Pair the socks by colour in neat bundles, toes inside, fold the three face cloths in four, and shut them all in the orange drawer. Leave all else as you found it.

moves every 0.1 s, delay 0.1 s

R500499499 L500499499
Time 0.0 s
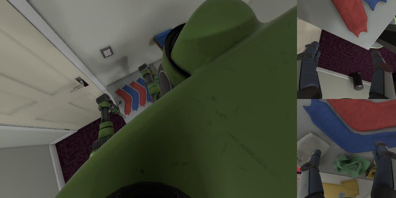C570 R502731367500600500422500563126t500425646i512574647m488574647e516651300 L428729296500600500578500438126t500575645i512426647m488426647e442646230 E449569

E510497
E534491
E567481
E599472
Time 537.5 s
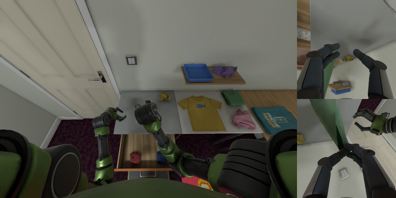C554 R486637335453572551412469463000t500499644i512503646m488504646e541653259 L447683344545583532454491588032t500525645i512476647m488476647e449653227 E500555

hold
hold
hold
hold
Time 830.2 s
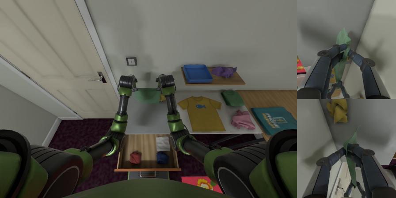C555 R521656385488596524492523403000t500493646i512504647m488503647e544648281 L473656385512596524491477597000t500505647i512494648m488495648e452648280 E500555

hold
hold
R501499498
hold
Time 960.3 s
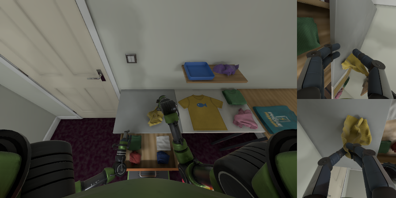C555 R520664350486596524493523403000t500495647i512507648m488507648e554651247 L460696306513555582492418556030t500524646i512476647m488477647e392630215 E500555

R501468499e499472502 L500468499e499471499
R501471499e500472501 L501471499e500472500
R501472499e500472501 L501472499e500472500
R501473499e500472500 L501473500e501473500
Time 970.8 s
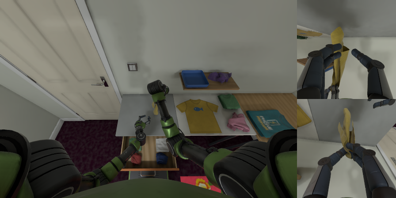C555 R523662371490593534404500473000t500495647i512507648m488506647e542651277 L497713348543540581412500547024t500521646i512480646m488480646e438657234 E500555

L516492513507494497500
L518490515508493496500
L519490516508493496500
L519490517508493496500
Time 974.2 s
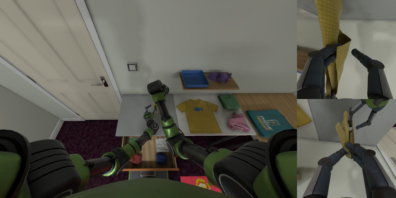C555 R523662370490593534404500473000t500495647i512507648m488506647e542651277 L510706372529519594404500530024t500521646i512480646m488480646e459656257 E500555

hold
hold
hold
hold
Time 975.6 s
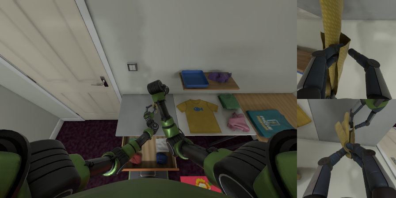C555 R523662370490593534404500473000t500495647i512507648m488506647e542651277 L510706372529519594404500530006t500511646i512488646m488487646e459656258 E500555

Lt500495500i500505500m500504500
Lt500495500i500505500m500504500
Lt500495500i500505500m500504500
Lt500495500i500505500m500504500
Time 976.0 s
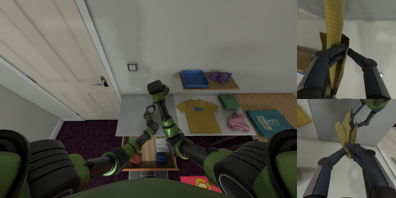C555 R523662370490593534404500473000t500495647i512507648m488506647e542651277 L510706372529519594404500530000t500507646i512492647m488491647e459656258 E500555

Lt500494499i500506499m500505500
Lt500498499i500507499m500506500
Li500503499m500506500
Lm500507499
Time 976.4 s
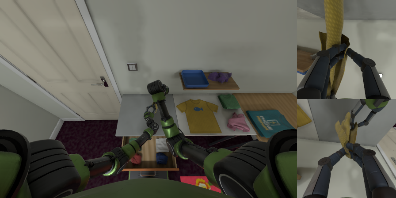C555 R523662370490593534404500473000t500495647i512507648m488506647e542651277 L510706372529519594404500530000t500507647i512493648m488493648e459656258 E500555

Lt500492497i500506498m500504498
Lt500487495i500510496m500507496
Lt500483492i500514494m500510494
Lt500483491m500511494
hold
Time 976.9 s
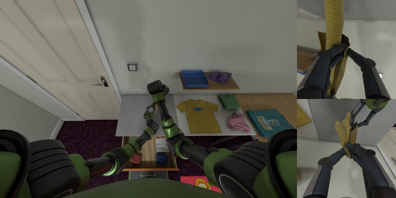C555 R523662370490593534404500473000t500495647i512507648m488506647e542651277 L510706372529519594404500530000t500506647i512492648m488495647e459656258 E500555

Lt500484492
hold
hold
hold
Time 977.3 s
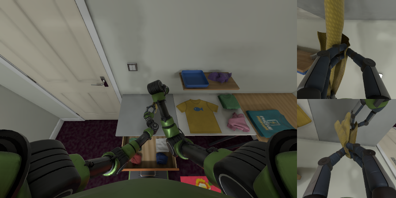C555 R523662370490593534404500473000t500495647i512507648m488506647e542651277 L510706372529519594404500530000t500505646i512492648m488495647e459656258 E500555

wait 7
R500499498500498500500 L495499499499501501500
R500500498500496499500 L491497498498503503500
R500500497501492498500 L484495497496506507500
R500501497501489497500 L480493496494508511500
R499501496501486496500 L477491496493510514500
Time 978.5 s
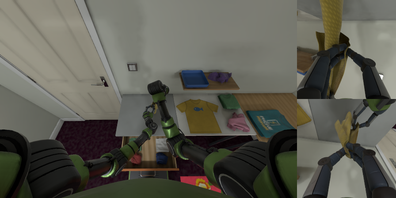C555 R523662370489593534405501467000t500495647i512507648m488506647e542651275 L507705372532524592406496533000t500505646i512492648m488495647e454657253 E500555

R499502496501484495500 L475489496492512515500
R499502496501483495500 L474488496492512515500
R500502496501483495500 L474486495491512515500
R500503496501483495500 L475485495491512516500
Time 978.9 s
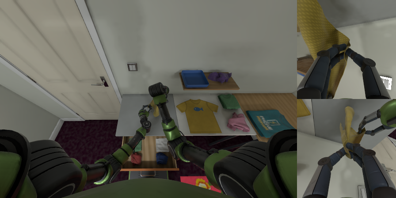C555 R523662369489594533412506454000t500495647i512507648m488506647e544652273 L500703371537536586411486544000t500505646i512492648m488495647e449658248 E500555

R500502496501483495500 L476484495491512516500
R500502495501484495500 L477482495492513516500
R500502495501484496500 L477481496492513516500
R500502496501484496500 L478480496492513516500
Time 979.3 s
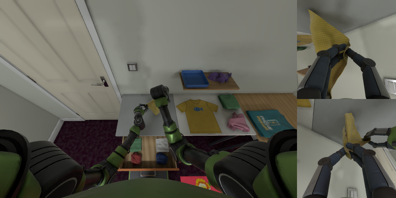C555 R523664368488594531424511436000t500495647i512507648m488506647e546654269 L492698369541553574423476560000t500505646i512492648m488495647e445658240 E500555

R500502496501483496500 L480479496492512516500
R501502496501483495500 L481478496492512516500
R501502496501483495500 L482478495491512517500
R500502496501483495500 L483477495491513517500
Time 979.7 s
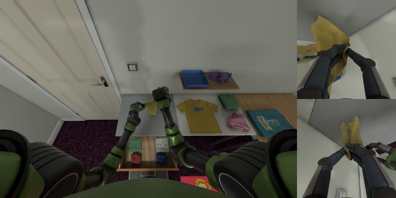C555 R523665367487595529438515423000t500495647i512507648m488506647e548655266 L485692368540567563437470572000t500505646i512492648m488495647e445658239 E500555

R500502496501483495500 L485476495491513516500
R500502496501483495500 L486475495491513516500
R500502496501483495500 L488475496491513516500
R500502496501484496500 L489474496491513516500
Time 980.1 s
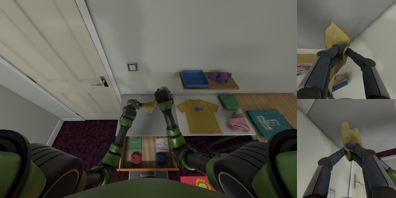C555 R522665366487595528455519413000t500495647i512507648m488506647e549656263 L480685366534579550453468582000t500505646i512492648m488495647e446658242 E500555

R500502496501484496500 L491474495491513516500
R500502496501484496500 L492473495491513517500
R499502496501483495500 L493473495491513516500
R499502496501483495500 L494474495491512516500
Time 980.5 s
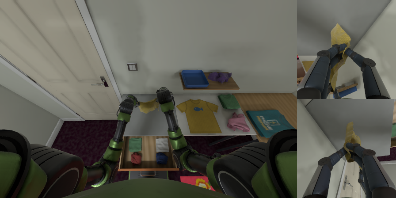C555 R522666365487596526470521407000t500495647i512507648m488506647e550656262 L477678365527588539469470590000t500505646i512492648m488495647e447658247 E500555

R500502496501484496500 L496476496492511515500
R500502497500488497500 L497480496493509512500
R500501497500491498500 L498484497495507508500
L498489497497504505500
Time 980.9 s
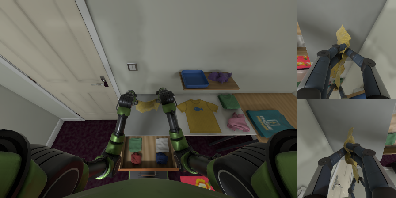C555 R522667364487596524489523403000t500495647i512507648m488506647e551656260 L475670364515595527487475596000t500505646i512492648m488495647e449657256 E500555

L499494498
hold
hold
hold
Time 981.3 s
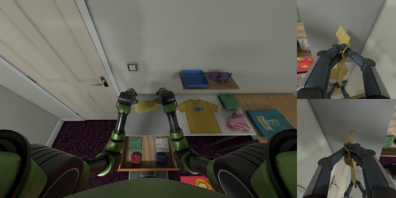C555 R522667364487596524493523403000t500495647i512507648m488506647e551656260 L474668363512596525490477597000t500505646i512492648m488495647e450657258 E500555

hold
hold
hold
hold
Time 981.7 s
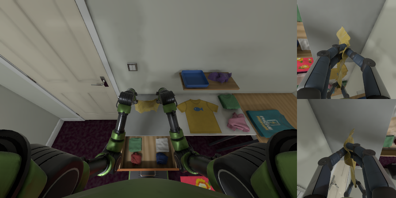C555 R522667364487596524493523403000t500495647i512507648m488506647e551656260 L474668363512596525490477597000t500505646i512492648m488495647e450657258 E500555

hold
hold
hold
hold
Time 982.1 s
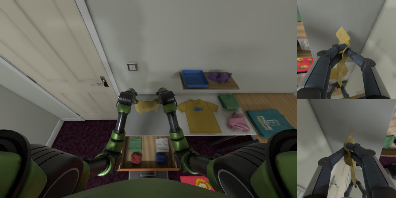C555 R522667364487596524493523403000t500495647i512507648m488506647e551656260 L474668363512596525490477597000t500505646i512492648m488495647e450657258 E500555

hold
hold
hold
hold
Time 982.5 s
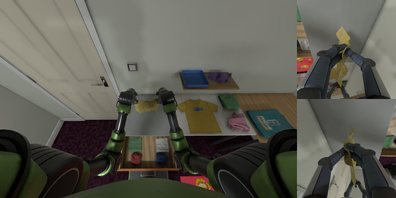C555 R522667364487596524493523403000t500495647i512507648m488506647e551656260 L474668363512596525490477597000t500505646i512492648m488495647e450657258 E500555

hold
hold
hold
hold
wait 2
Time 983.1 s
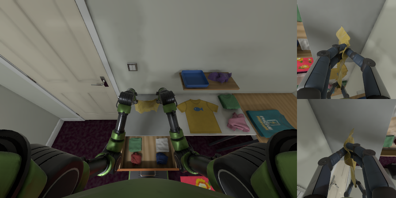C555 R522667364487596524493523403000t500495647i512507648m488506647e551656260 L474668363512596525490477597000t500505646i512492648m488495647e450657258 E500555

hold
hold
R501499494500500499500 L500499493
R501499487 L500499488499500500500
R501499480499500499500 L500498480
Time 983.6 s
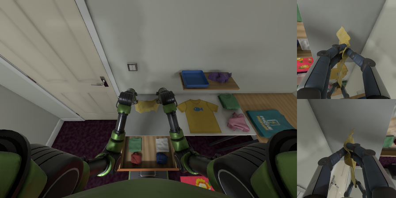C555 R522667363487596524493523403000t500495647i512507648m488506647e551656260 L474668362512596524490477597000t500505646i512492648m488495647e450657257 E500555

R501498474498500500500 L500498475498500500500
R501498469497500500500 L500498469497500500500
R502498467496500500500 L500497467497500500500
R502499465 L500498465496500500500
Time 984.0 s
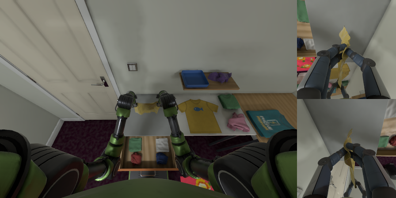C555 R523667355488597522493521403000t500495647i512507648m488506647e553657255 L474667355512597522489479597000t500505646i512492648m488495647e449657253 E500555

R502499465496500500500 L500498465496500500500
R502500464 L500500465496500500500
R502502464497500499500 L500501464
R502504464497500499500 L500503464497500500500
